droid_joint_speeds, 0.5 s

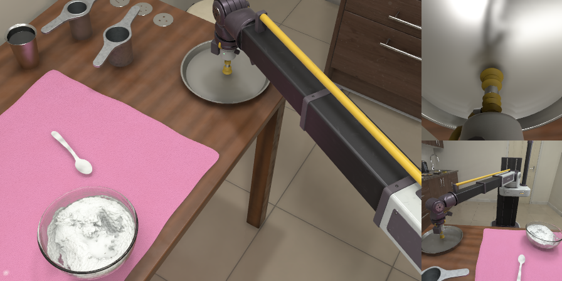R joints 31 86 217 227 0 -86 -30, 844 -468 13, 0 0 -100, 0 100 0, 40. Torso joints 531. Camera 339 448 1050, 32 -53 -78, -85 -53 2

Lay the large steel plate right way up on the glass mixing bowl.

[0.00, -0.02, 0.002, 0.002, 0.00, 0.02, 0.00, 1.00, 0.000]
